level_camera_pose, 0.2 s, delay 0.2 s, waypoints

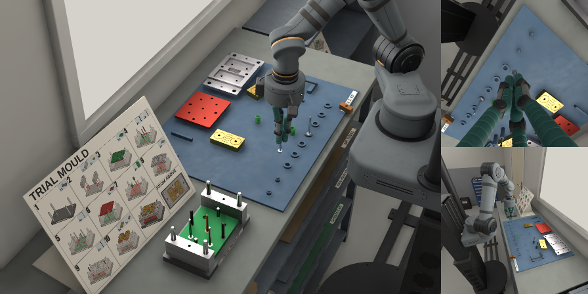R 153 1200 1362, 0 100 1, -62 1 -78, 4. Base. Camera 1331, 0 67 74, 100 1 0
R538800590500600501438501422004 B500500500

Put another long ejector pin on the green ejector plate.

R524794569499600500468500405000
